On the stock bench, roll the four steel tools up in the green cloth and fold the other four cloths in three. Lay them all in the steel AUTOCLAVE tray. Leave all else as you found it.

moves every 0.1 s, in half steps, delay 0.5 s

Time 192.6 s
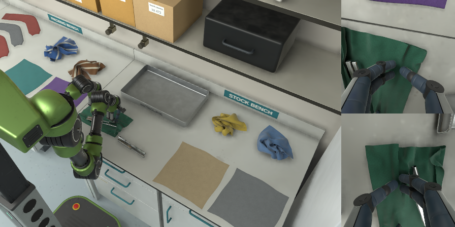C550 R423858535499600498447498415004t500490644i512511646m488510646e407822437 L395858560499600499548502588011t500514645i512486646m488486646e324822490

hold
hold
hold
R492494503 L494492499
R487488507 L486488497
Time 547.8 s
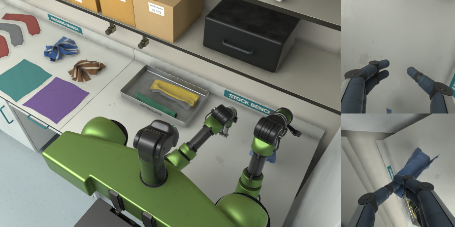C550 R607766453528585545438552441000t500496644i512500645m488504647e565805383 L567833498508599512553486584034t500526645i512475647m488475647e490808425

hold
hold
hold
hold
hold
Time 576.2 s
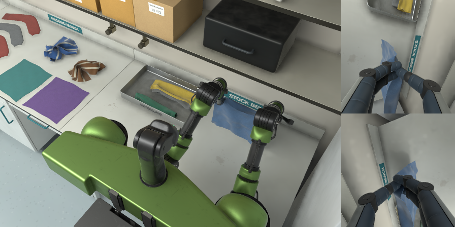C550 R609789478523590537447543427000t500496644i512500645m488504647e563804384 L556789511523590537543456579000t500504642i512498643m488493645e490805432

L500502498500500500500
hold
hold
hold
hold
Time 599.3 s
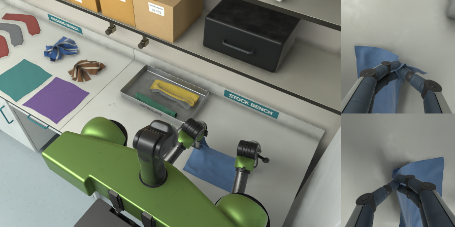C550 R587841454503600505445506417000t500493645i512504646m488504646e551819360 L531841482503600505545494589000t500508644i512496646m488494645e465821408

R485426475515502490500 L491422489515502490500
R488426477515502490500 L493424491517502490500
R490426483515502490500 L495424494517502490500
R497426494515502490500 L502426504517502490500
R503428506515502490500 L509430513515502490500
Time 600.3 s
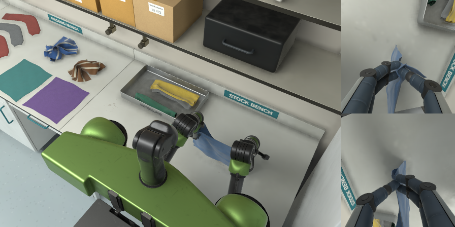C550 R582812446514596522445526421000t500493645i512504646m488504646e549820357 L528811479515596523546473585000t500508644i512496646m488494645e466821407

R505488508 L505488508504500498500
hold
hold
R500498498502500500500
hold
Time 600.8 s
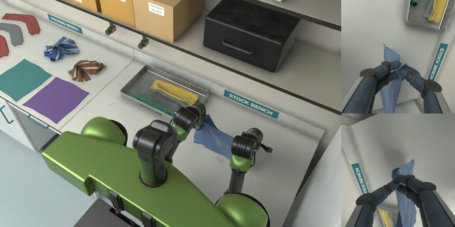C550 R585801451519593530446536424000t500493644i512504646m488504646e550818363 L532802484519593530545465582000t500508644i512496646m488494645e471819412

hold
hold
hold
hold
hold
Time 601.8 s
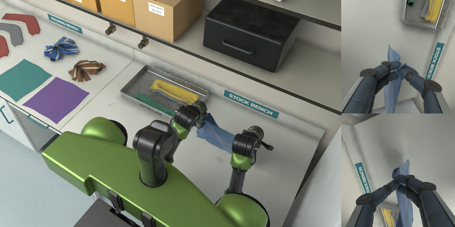C550 R586800452520593532446537424000t500493644i512504646m488504646e551817364 L533800486520593531545463581000t500508644i512496646m488494645e472819413

B500518500
B500527500
B500535500
B500543500
B500549500
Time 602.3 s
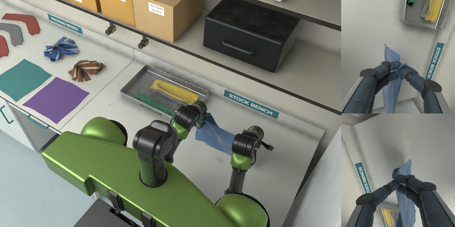C550 R586800452520593532446537424000t500493644i512504646m488504646e550817364 L533800486520593531545463581000t500508644i512496646m488494645e472819413

B500555500
B500560499
B500565499
B500567500
B500569500
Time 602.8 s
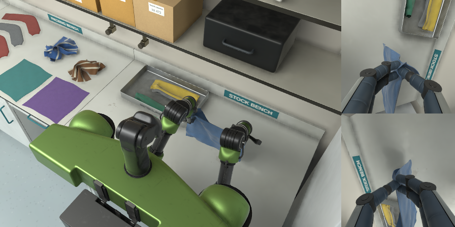C550 R573800461519593532446537424000t500493644i512504646m488504646e538817372 L520800494520593531545463581000t500508644i512496646m488494645e459819422

B500569500
B500569500
B500567500
B500564500
B500559500
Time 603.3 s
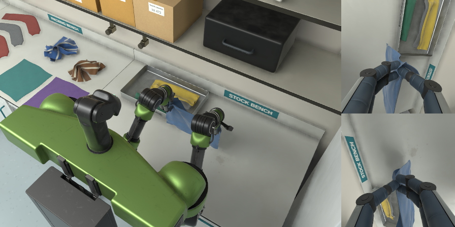C550 R547800478520593532446537424000t500493644i512504646m488504646e511817390 L494800511520593531545463581000t500508644i512496646m488494645e433819439

B500554500
B500548500
B500541500
B500533500
B500525500
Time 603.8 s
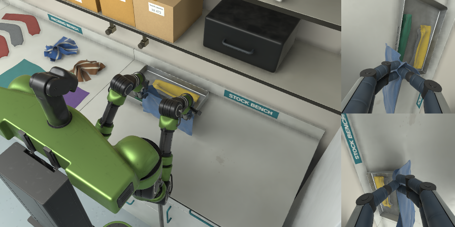C550 R517800498520593532446537424000t500493644i512504646m488504646e482817409 L464800532520593531545463581000t500508644i512496646m488494645e403819459

B500516500
hold
hold
hold
B500500500
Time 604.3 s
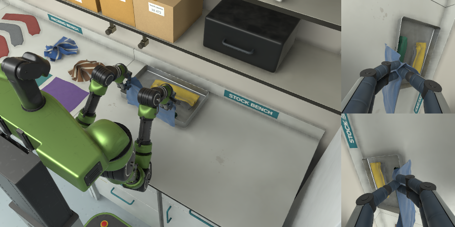C550 R497800512520593531446537424000t500493644i512504646m488504646e462817423 L444800545520593531545463581000t500508644i512496646m488494645e383819472

hold
R494498503
R501494508502500498500 L501494506502500498500
R511490513506500497500 L511490511506500497500
R522486520510500495500 L522484522510500495500
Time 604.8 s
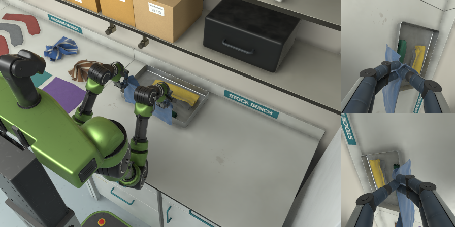C550 R494800513520593532446537424000t500493644i512504646m488504646e458817425 L441800547520593531545463581000t500508644i512496646m488494645e380819474

R529484529511500493500 L529482531511500493500
R534482541513500491500 L534480541513500491500
R535484549515500490500 L535482549515500490500
R538488554517500490500 L538488554517500490500
R538494558517500490500 L538492558517500490500
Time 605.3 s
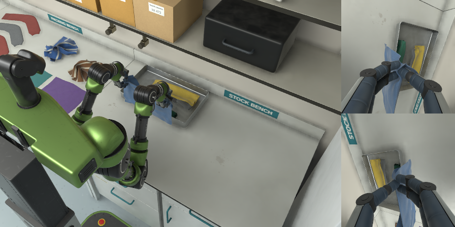C550 R494800515520592532447538425000t500493644i512504646m488504646e458817426 L441800548521592532545462581000t500508644i512496646m488494645e380818475

R538498558515500490500 L538496560515500490500
R538500558513500493500 L538500560513500491500
R538502558513500493500 L538502560513500491500
R538502560513500493500 L538502560513500493500
R538504560513500491500 L536504561513500493500
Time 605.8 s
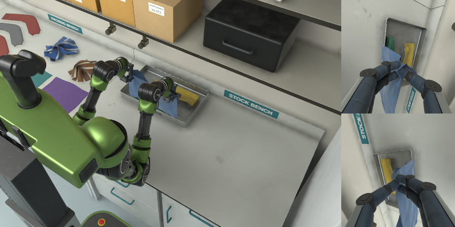C550 R501797523525588540449547428000t500493644i512504646m488504646e460816428 L448797556525588540543453577000t500508644i512496646m488494645e383817478

R538506560513500491500 L536506561513500493500
R538512558511500493500 L536512559511500493500
R536518557510500495500 L536518555
R531524549 L533524549506500495500
R527526544506500497500 L529526543506500495500
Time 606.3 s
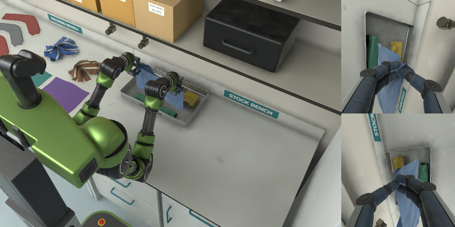C550 R509797535530583548452556433000t500494644i512504646m488504646e463814432 L456797569530583548540444572000t500508644i512496646m488494645e385815482

R521526532 L522526534
R515520525504500498500 L515520525
R509512513 L507512513
hold
R500502500 L500502500
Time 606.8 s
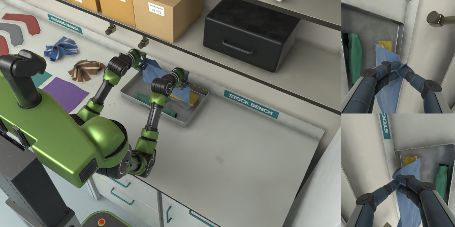C550 R516800548533578553454562437000t500494644i512504646m488504646e465811437 L464799581533578553538438569000t500508644i512496646m488494645e388813486

hold
hold
hold
hold
hold
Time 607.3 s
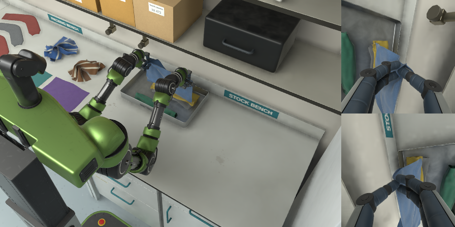C550 R520804553534577554455564438000t500494644i512504646m488504646e466810438 L467804586534577554537436568000t500508644i512496646m488494645e389812487

hold
hold
hold
hold
hold
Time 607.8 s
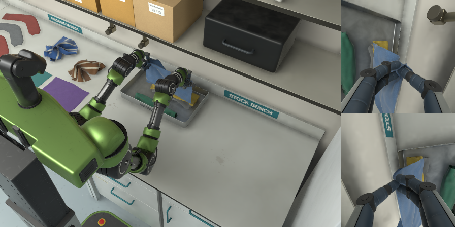C550 R520804553534577555455564438000t500494644i512504646m488504646e466810438 L467804586534577554537436568000t500508644i512496646m488494645e389812487

hold
hold
hold
hold
hold
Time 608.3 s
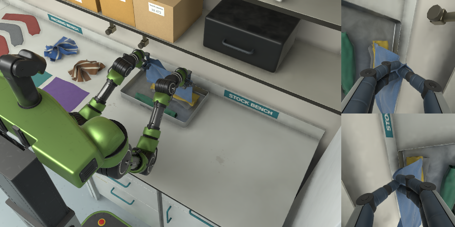C550 R520804553534577555455564438000t500494644i512504646m488504646e466810438 L467804586534577554537436568000t500508644i512496646m488494645e389812487

hold
hold
hold
R500506502 L500506502
R503516506 L501514506
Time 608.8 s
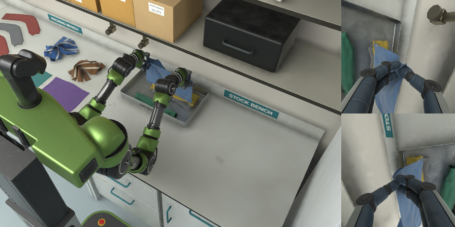C550 R520804553534577555455564438000t500494644i512504646m488504646e466810438 L467804586534577554537436568000t500508644i512496646m488494645e389812487

R503524510 L501524510502500500500
R505528512 L503528514
R505528514 L505530514
R507528513 L508528515
R510528515 L510526515
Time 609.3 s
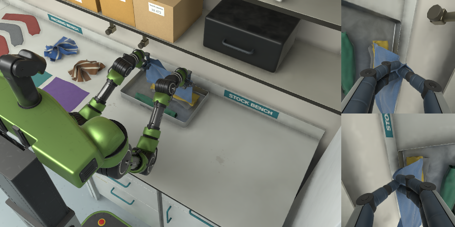C550 R520804553534577555455564438000t500494644i512504646m488504646e466810438 L467804586534577554537436568000t500508644i512496646m488494645e389812487

R512526515 L512526517
R512526517 L512526519
R512524519 L512526519
R512524519 L512524519
R514524519 L512522519
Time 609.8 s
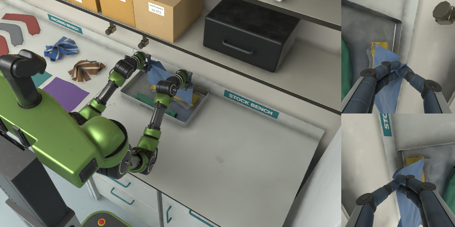C550 R521810556534577555455564438000t500494644i512504646m488504646e466810438 L468810589534577555537436567000t500508644i512496646m488494645e389812487

R514524519 L512522519
R514524519 L512524519
R512522519 L512524519
R512522519 L512522521
R512522519 L512522521
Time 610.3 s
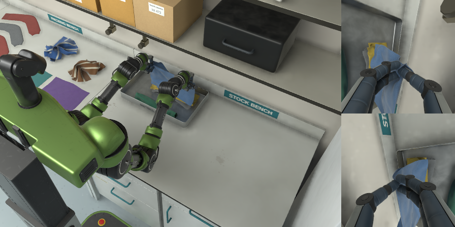C550 R523816560534577554455564438000t500494644i512504646m488504646e467809440 L471816593534577555537436567000t500508644i512496646m488494645e390811489

R512524519 L512522521
R514522519 L512524519
R512524519 L512524519
R512524519 L512524519
R512524519 L512524519
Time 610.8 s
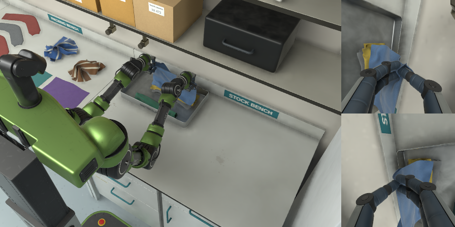C550 R526821564534577554455564438000t500494644i512504646m488504646e469807443 L474820598534577555537436567000t500508644i512496646m488494645e392809492

R512522521 L512522519
R514524519 L512522519
R514524519 L512524521
R512522519 L512524519
R512522517500502500500 L510522519
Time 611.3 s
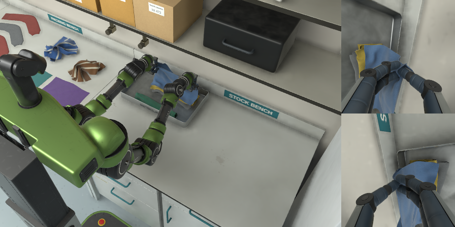C550 R529826569534577555455564438000t500494644i512504646m488504646e471804446 L476826602534577555537436567000t500508644i512496646m488494645e394806495

R510518515 L510520515
R507512509 L505512510500500498500
hold
hold
hold
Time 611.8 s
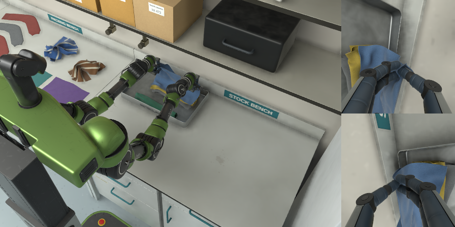C550 R532831573534577554455564438000t500494644i512504646m488504646e473800451 L479831607534577555537436567000t500508644i512496646m488494645e397802499

hold
hold
hold
R500498496
R499496494 L498498500
hold
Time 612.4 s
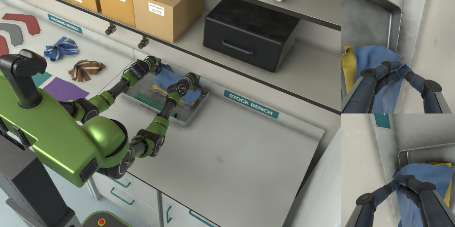C550 R533833575534577554454564438000t500494644i512504646m488504646e474798453 L480833608535576555536435567000t500508644i512496646m488494645e398801500

hold
R500498496
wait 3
R495502494502502502500 L501498506
R489508493502504504500 L503500512500500502500
R484512486 L501506510500502504500
R482510480500504504500 L498510502
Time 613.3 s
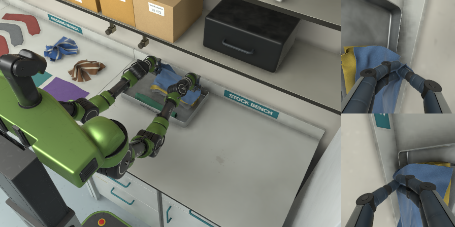C550 R533833575534577554454564438000t500494644i512504646m488504646e474798453 L480833609535576555536436567000t500508644i512496646m488494645e398801500

R481510474498502502500 L491514491498502504500
R481510470 L486512479
R481512470496500502500 L483514474496502502500
R483516470496500502500 L483514472496502502500
R485516473496500502500 L483518472496500502500
R485520473496500502500 L483520474496500502500
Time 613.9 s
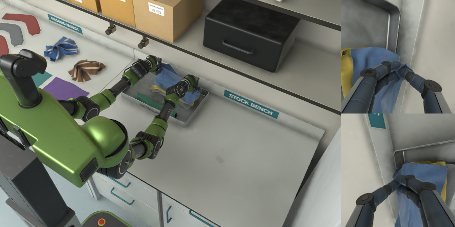C550 R531835573534577554452564440000t500494644i512504646m488504646e472800451 L481835610534577554538436567000t500508644i512496646m488494645e399799502

R485522475494500505500 L485522473494500503500
R485522475494500505500 L483522476494500505500
R488524477494500505500 L486522477494500505500
R488526479494500503500 L486526477494500505500
R488526481494500503500 L488528479494500503500
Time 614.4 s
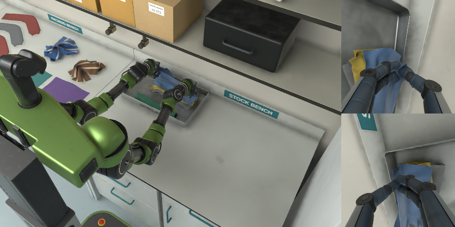C550 R527839567533579552451561438000t500494644i512504646m488504646e470805446 L478838605533579552540439568000t500508644i512496646m488494645e396804498

R488526481494500503500 L488528481494500503500
R490528481 L488528483494500503500
R490528481496500502500 L488528483
R490526485 L488528483496500502500
R493522487498500502500 L490524485
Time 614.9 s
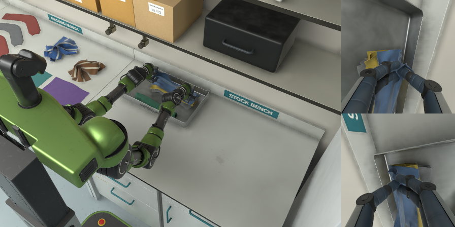C550 R525844564531581549449558436000t500494644i512504646m488504646e469806443 L475843601531582549541442570000t500508644i512496646m488494645e394806496

R495516490 L493516491
hold
hold
hold
hold
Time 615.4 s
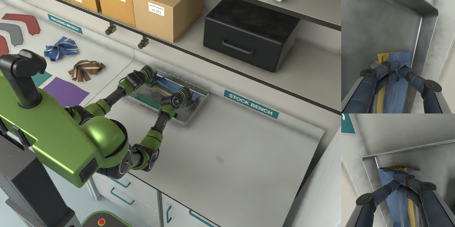C550 R523849560530583547448555435000t500494644i512504646m488504646e468808441 L473849598529584546542445572000t500508644i512496646m488494645e393807494

R497500494 L497500494
R495502490 L495502492
R493504489498502500500 L495504490
R493504489 L495506490
R493504491 L495506490
R493504491 L495506490
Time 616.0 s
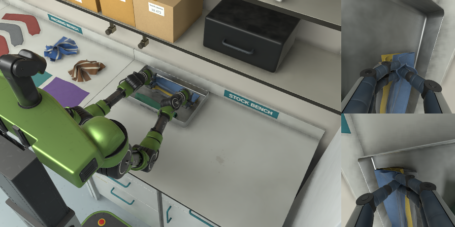C550 R523851560529584547448555434000t500494644i512504646m488504646e467808441 L473851597529584546542446572000t500508644i512496646m488494645e392808493

hold
hold
hold
hold
Rt500516491i500487493m500487493 Lt500484492i500513494m500509496
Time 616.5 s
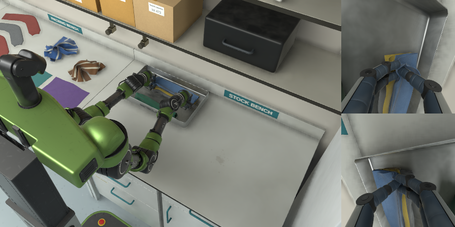C550 R521853558529584546447554434000t500494644i512504646m488504646e467809439 L472852596529584546542446572000t500508644i512496646m488494645e391809492

R500496496t500506496i500497497m500497497 L498496498t500494497i500503498m500501499
Rt500493500i500509500m500508500 L498494498t500506500i500491500m500492501
R500494496t500488502i500513501m500512501 Lt500510502i500488501m500489502
Rt500487502i500513501m500513501 L498494498t500511502i500487501m500488502
R498494498t500492501i500508501m500508501 L500494498t500506501i500492500m500494501
R498494498t500498500i500503500m500503500 L500494498i500497500
R498494498 L500494498
R500494498i500499500 L500494498
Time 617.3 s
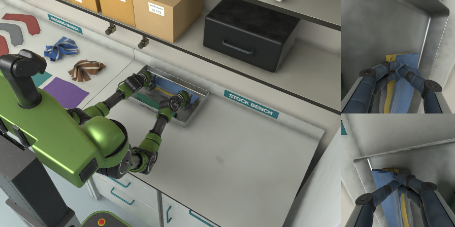C550 R521853558529584546447554434000t500493643i512506645m488506645e466810439 L472853595529584546542446572000t500509644i512494646m488493645e391809491

R500494498 L498494498
L498494498
hold
hold
hold
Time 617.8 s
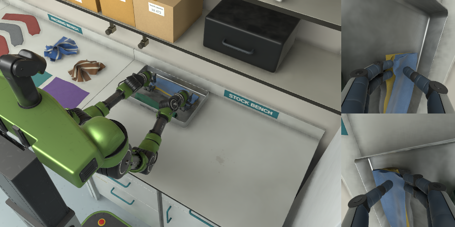C550 R521852558529584546447554434019t500482645i512518646m488517647e466810439 L472852595529584546542446572018t500518645i512482646m488483647e391809491

R498486496498500502500 L498486496498500502500
R497474494496500502500 L497472492496500504500
R495460492494498505500 L495458488493500507500
R493454491492498505500 L492450485489500507500
R493448489487498507500 L488446481485500510500
R490448485483498510500 L486446477481500510500
